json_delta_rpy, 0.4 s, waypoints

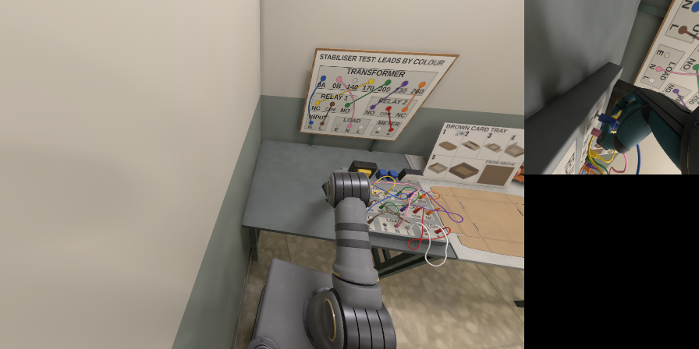R 618 -136 67, 11 -86 -49, 99 11 2, 10, tips 15 23 90, 15 55 91, 5 36 62. Base. Camera 14 179 763, 62 17 -77, 26 -97 0

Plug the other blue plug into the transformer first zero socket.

{"arm": {"position": {"x": 0.5, "y": -1.7, "z": -0.5}, "rotation": {"roll": 0.3, "pitch": 0.1, "yaw": 0.1}, "thumb": {"thumb_x": 0.0, "thumb_y": 0.2, "thumb_z": 0.0}, "index": {"index_x": -0.1, "index_y": 0.0, "index_z": -0.1}, "middle": {"middle_x": 0.0, "middle_y": 0.6, "middle_z": -0.6}}}
